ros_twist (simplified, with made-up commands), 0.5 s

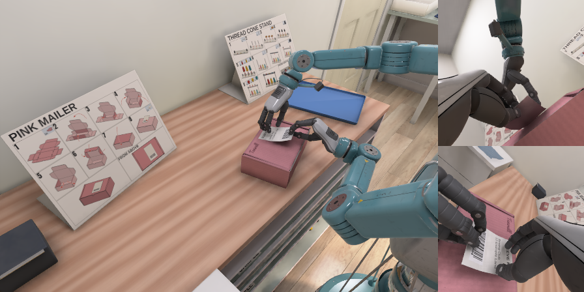R 571 -21 108, 0 0 -100, 17 99 0, 32, tips 15 23 125, 21 70 125, 4 70 125. L 499 -32 114, 87 23 -44, -43 -12 -90, 0, tips 16 -42 123, 21 -52 124, 4 -51 123. Base. Camera 172 677 698, 51 -55 -65, -73 -68 0

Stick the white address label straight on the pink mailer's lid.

right_twist: {linear: {x: -0.005, y: 0.012, z: -0.038}, angular: {x: 0.00, y: 0.00, z: 0.00}}
right_gripper: {position: 0.031}
right_thumb: {thumb_x: 0.000, thumb_y: 0.000, thumb_z: 0.000}
right_index: {index_x: 0.000, index_y: 0.000, index_z: 0.000}
right_middle: {middle_x: 0.000, middle_y: 0.000, middle_z: 0.000}
left_twist: {linear: {x: -0.002, y: 0.000, z: 0.000}, angular: {x: -0.01, y: 0.00, z: 0.00}}
left_gripper: {position: 0.000}
left_thumb: {thumb_x: 0.000, thumb_y: 0.000, thumb_z: 0.000}
left_index: {index_x: 0.000, index_y: 0.000, index_z: 0.000}
left_middle: {middle_x: 0.000, middle_y: 0.000, middle_z: 0.000}
cmd_vel: {linear: {x: 0.000, y: 0.000}, angular: {z: 0.000}}
